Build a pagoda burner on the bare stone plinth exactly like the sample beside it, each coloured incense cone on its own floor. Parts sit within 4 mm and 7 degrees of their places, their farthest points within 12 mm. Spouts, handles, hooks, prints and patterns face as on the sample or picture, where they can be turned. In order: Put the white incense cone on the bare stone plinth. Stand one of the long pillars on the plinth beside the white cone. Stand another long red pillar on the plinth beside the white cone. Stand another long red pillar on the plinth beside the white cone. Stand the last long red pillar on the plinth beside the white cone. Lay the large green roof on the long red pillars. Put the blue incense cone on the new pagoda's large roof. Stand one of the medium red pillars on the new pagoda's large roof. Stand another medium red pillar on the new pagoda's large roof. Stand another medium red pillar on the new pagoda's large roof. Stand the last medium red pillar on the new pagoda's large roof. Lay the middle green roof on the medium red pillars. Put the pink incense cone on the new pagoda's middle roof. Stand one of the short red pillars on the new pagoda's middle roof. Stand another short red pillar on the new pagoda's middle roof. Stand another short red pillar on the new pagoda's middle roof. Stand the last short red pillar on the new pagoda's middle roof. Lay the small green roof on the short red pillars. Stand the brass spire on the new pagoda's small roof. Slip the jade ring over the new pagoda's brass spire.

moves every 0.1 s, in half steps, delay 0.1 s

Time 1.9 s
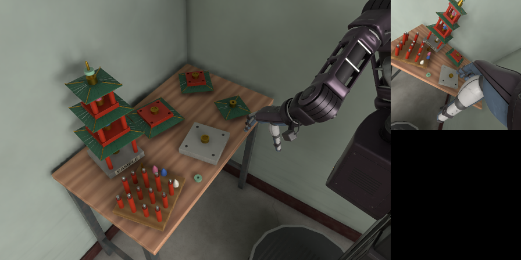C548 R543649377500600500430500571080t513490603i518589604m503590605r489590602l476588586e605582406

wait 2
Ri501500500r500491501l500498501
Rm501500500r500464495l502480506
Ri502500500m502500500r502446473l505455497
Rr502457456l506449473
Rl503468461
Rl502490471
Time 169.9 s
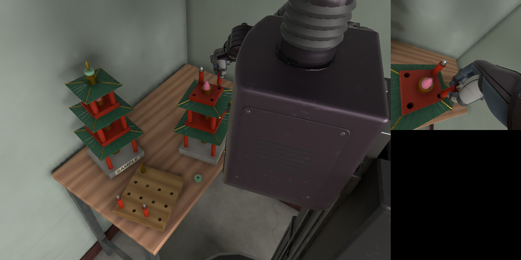C548 R519648445499600503468497595010t512527604i519549605m505551605r492536547l481535542e594601408

hold
hold
R494498498
hold
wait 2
R497500497499502497500
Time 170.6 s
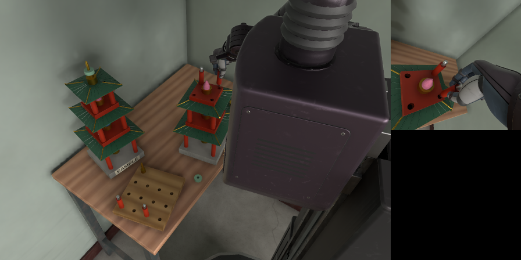C548 R519648445499600503468497595010t512527604i519549605m505551605r492536547l481535542e594602409

R497502497498502495500
R496504499498500495500
R498506499
R498510499t501510497
R499512497
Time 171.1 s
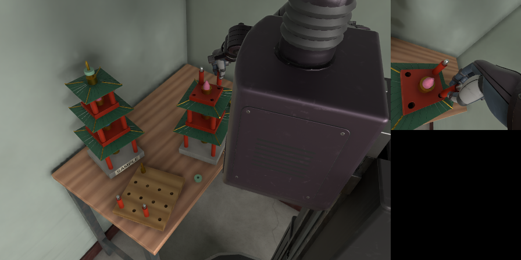C548 R519650445502600501468499595010t512527604i519549605m505551605r492536547l481535542e593601410

R497508497
hold
hold
hold
R498512499t502515495i499493497m500493497
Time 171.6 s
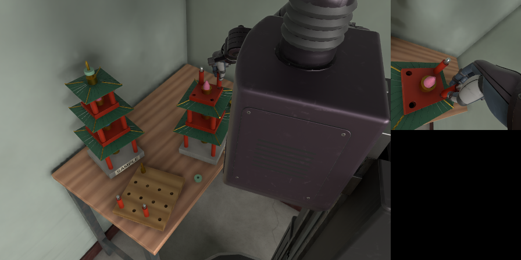C548 R519651445502600501468499595010t512527604i519549605m505551605r492536547l481535542e592602410

R499522497t502519493i499491496m500491496
R499528497t502520492i499490496m500490496
R498528499
R498522499i498491497
hold
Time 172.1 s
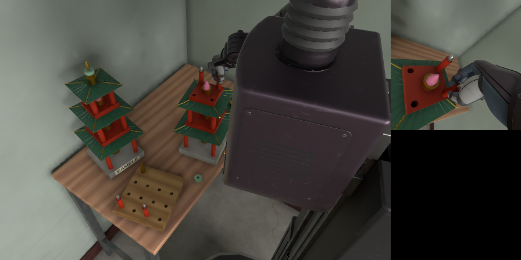C548 R518654445501600502468499595007t512528603i520547604m505551605r492536547l481535542e592604409

hold
R500506500t502514495i499494498m500492497
R500498500t501505499i500498499m500497499e503492503
R500478500t500499500i500501500m500501500e504484508
R498456499t500497500i500503500m500503500
R496440499t500496500i500505500m500505500
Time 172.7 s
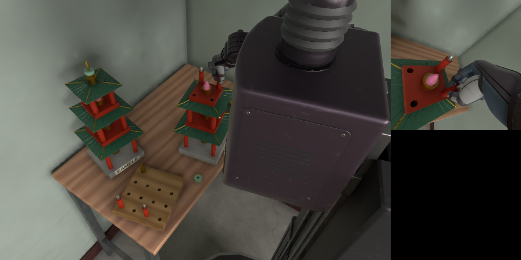C548 R519653445502600501468500595010t512527604i521548604m505552605r492536547l481535542e592602410

R498440495t500487500i500515501m500513500r500500503l500499503
R497462497t500488500i500514501r500499503l501497503
R497484497t500492500r500498506l500499504
R498498499i499504500r500500504l501498503
Rr500500502
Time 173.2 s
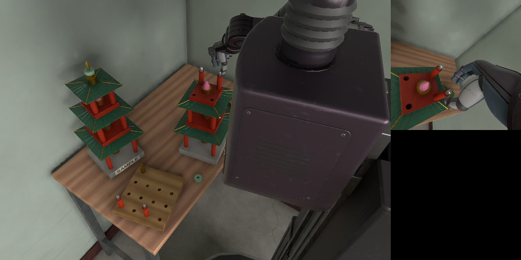C548 R519643445502600501468499595037t512514604i520563605m505565605r492534550l482533545e593600411

Rr500500502l501499502
Ri500501500
hold
R496494499r500500502l500500501
R493490495500498500500
R481488487500492500500e493488512
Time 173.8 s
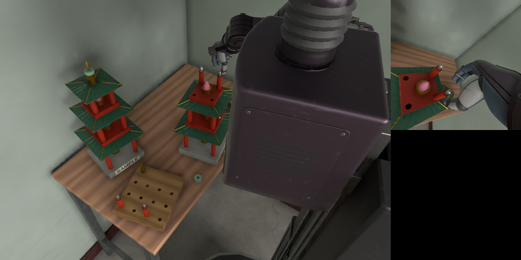C548 R519642445502600501468499595039t512514604i520565605m505565605r492534554l482532549e593599411

R469490474500488500500l500501501e487482523
R453506460500482500500e478486532
R439524450499476502500e469496533
R433538444499470504500e463502533
R433544444499468504500
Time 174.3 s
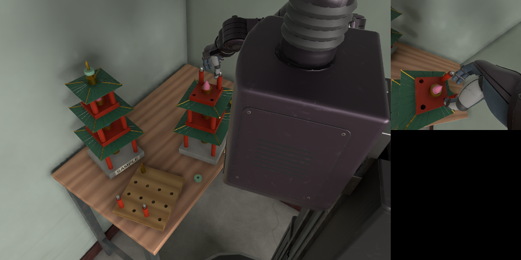C548 R511643438501600501457499590039t512514604i520565605m505565605r492534556l482533550e588597417

R437548443501468504500
R439548444500466506500
R441548445500466506500
R441548445500468506500
R438552442501468504500
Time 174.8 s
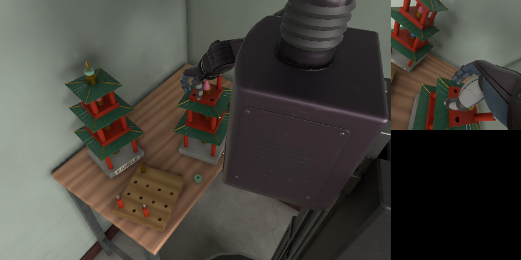C548 R496654425497600501434497575039t512514604i520565605m505565605r492534556l482533550e578600423

R436554436501466504500
R436558430499466504500
R435560421499468502500
R438560412500472500500
R444558403500476500500
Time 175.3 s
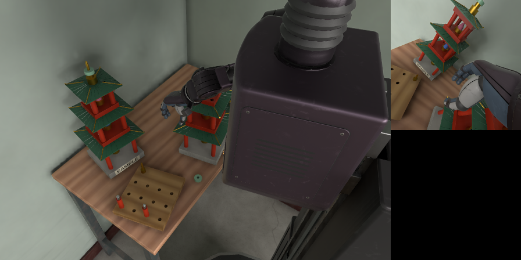C548 R481667410494600500417495555039t512514604i520565605m505565605r492534556l482533550e568617418

R451558399501480498500
R456556399501484496500e451562440
R458560398501484496500
R459562402499486496500
R459566402499486496500
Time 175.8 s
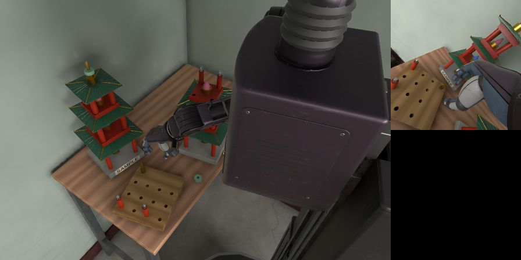C548 R469682386496600501409496540039t512514604i520565605m505566605r492534556l482533550e555634403

R461566407499486496500
R464568417499484496500
R471568432499484497500
R481562453498486499500
R489552473500488500500
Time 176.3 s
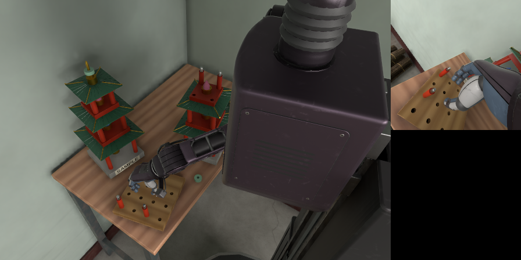C548 R461698365500600500404500528039t512514604i520565605m505566605r492534556l482533550e544643388

R495534490
R499520496
hold
hold
hold
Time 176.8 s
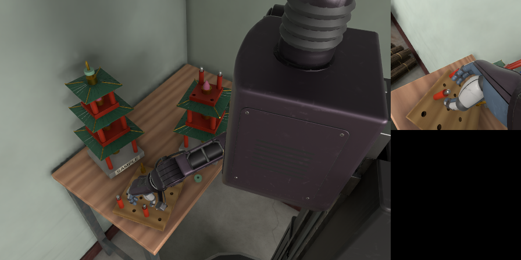C548 R460706362500600500403500523039t512514604i520565605m505565605r492534556l482533550e541644384

hold
hold
hold
R501502498
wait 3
R499516497t500511500i500488500m500488500e492500504
R499532497e488500498
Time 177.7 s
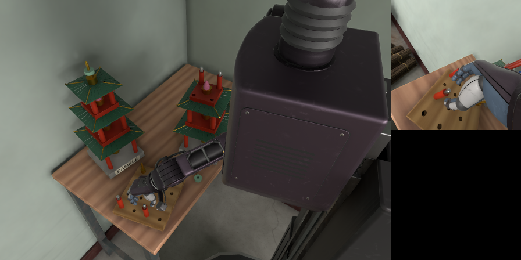C548 R460707362500600500403500523039t512514604i520565605m505565605r492534556l482533550e542644384

R498544499t500511500i500488500m500488500e489502490
R499546497498500499500t500508500
R499538497t500502500i500496500m500496500
R499526497t500503500m500499500
R499514497t501502499i500498499m500498499
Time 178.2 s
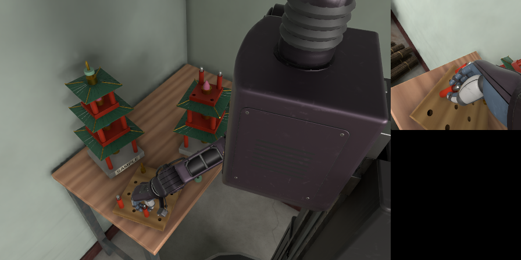C548 R460716362500600499403501523012t512526604i520551606m506552606r492534556l482533550e539644382

Rt501507498i499497499m500496498r500500498l500500498
Rt501511496i499495498m499494497
Rr500500497l501500498
R499494497i499495498l501500498
R498486499r500500498
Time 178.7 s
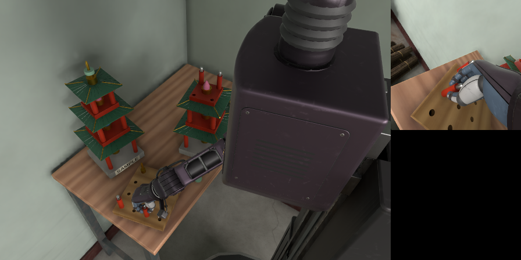C548 R460718362500600499403500523010t513527604i520550605m505551605r492534553l482533548e538645381

R500468500r500500498l500500498
R503452503500502500500r500500498l500500498
R510434519502506501500
R519424537500512500500r500500498l500500498
R531416556500514500500
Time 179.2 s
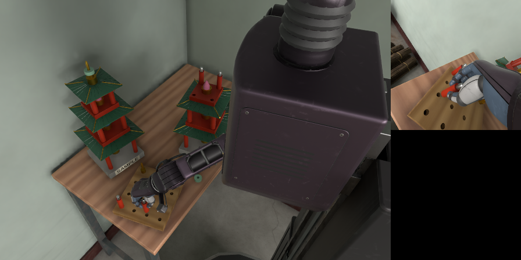C548 R460709363500600499403500525010t513528604i519550605m505551605r492534551l482533545e542644385

R538416567499516497500r500500498
R542418577499516497500e546466568
R542422579499518497500e543460569
R544424584499518497500t500509497r499501499l500501499
R544426584499518497500
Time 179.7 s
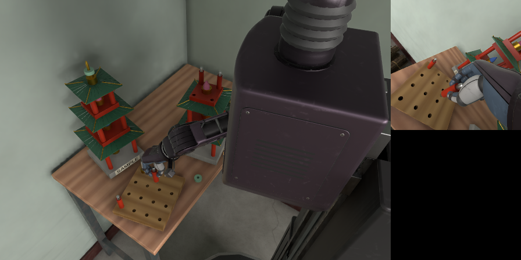C548 R469689380501600498407501537010t513528604i519550605m505551605r492534548l482533544e553637399

R545428587501516498500
R545428587500516500500
R545428587502514501500
R543428586502514501500r500501499l500501500e543408571
R541430581504514501500
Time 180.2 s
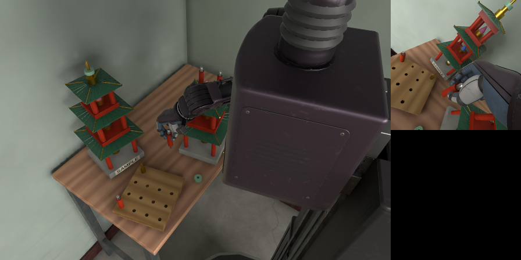C548 R481671401501600498413502550010t512528603i519550605m505551605r491535548l482534543e564622415

R538432577504512501500
R534438565504510501500
R530444560504510501500
R525452549504508501500
R520458544502506501500
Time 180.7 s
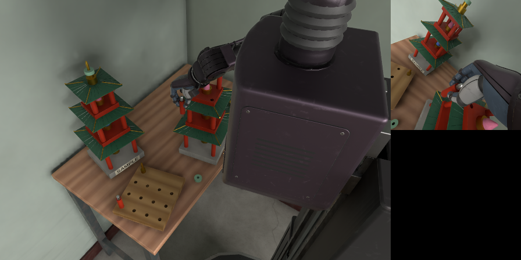C548 R490655420499600500419499558010t512528603i519550605m505551605r491536547l482535543e572597428

R520460544502506501500
R522462546502508501500t499510498r500501500e547506470
R525466549502508501500e548526460
R525474549502508501500e540534459
R519498537502506501500e525534466
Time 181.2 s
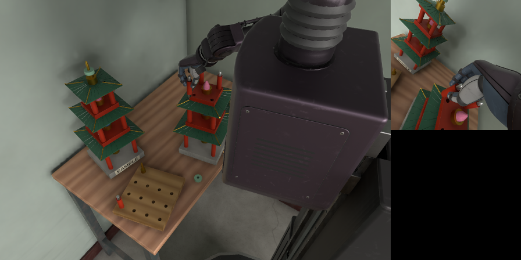C548 R495646431498600501422498563010t511527604i519549605m505551605r491536547l482535543e581592425

R510516520502506501500e512538472
R502522507e504530482
R497516501
hold
hold
